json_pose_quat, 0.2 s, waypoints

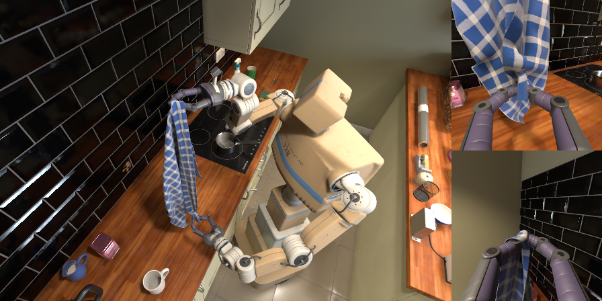R 560 -48 1708, 97 21 9, 21 -98 1, 0, tips 0 -4 146, 0 6 147. L 555 33 1128, 37 -93 -6, -93 -37 0, 0, tips 0 -1 143, 0 -17 144. Camera 625 515 2165, -24 -60 -77, -94 34 3
{"right": {"position": [0.560, -0.048, 1.708], "rotation": [0.073, -0.669, -0.076, -0.736], "gripper": 0.000, "thumb": [0.000, -0.004, 0.146], "index": [0.000, 0.006, 0.147]}, "left": {"position": [0.555, 0.033, 1.128], "rotation": [0.385, 0.602, -0.408, 0.568], "gripper": 0.000, "thumb": [0.000, -0.001, 0.143], "index": [0.000, -0.017, 0.144]}}

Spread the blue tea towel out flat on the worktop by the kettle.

{"right": {"position": [0.561, -0.048, 1.708], "rotation": [0.072, -0.666, -0.069, -0.740], "thumb": [0.000, 0.020, 0.130], "index": [0.000, -0.032, 0.120]}, "left": {"position": [0.555, 0.033, 1.126], "rotation": [0.386, 0.605, -0.408, 0.564], "thumb": [0.000, -0.020, 0.130], "index": [0.000, 0.013, 0.128]}}
